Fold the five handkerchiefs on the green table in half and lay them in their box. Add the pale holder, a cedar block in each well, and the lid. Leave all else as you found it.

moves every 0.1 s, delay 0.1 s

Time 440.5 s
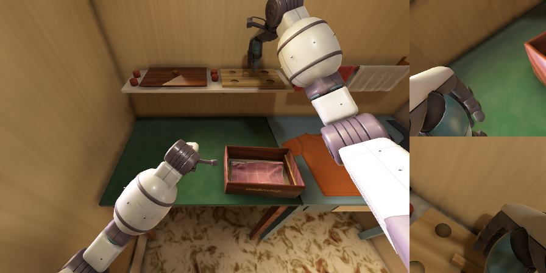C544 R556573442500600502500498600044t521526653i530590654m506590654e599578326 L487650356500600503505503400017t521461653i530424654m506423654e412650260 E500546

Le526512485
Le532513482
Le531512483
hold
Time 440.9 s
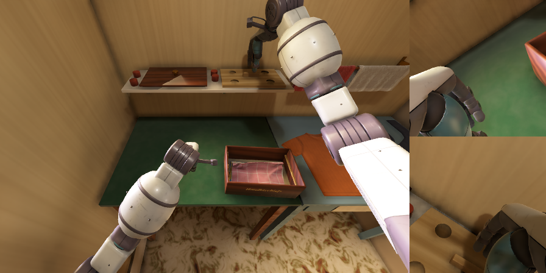C544 R556573442500600502500498600044t521526653i530590654m506590654e599578326 L487650356500600502505502400017t521461653i530424654m506423654e421654254 E500546

hold
hold
hold
hold
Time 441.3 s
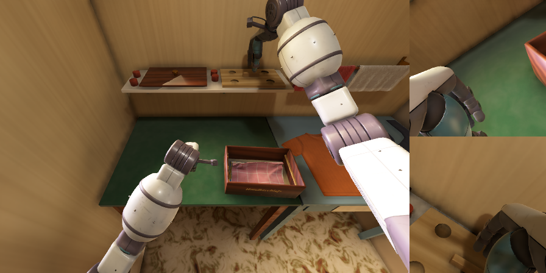C544 R556573442500600502500498600044t521526653i530590654m506590654e599578326 L487650356500600503506503400017t521461653i530424654m506423654e426655252 E500546

hold
R500503501 L496502499
R500505502 L492504498
R500508503 L486507497
R501509503e503502498 L483508497
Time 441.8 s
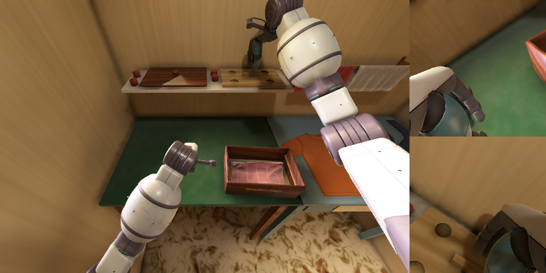C544 R556574442500600502500498600044t521526653i530590654m506590654e598579326 L486651356500600502506502400017t521461653i530424654m506423654e424656251 E500546

R501512502 L479510496
R501512501501500500500 L478511496
R500512501 L479510496
R500511501 L481510496499500500500
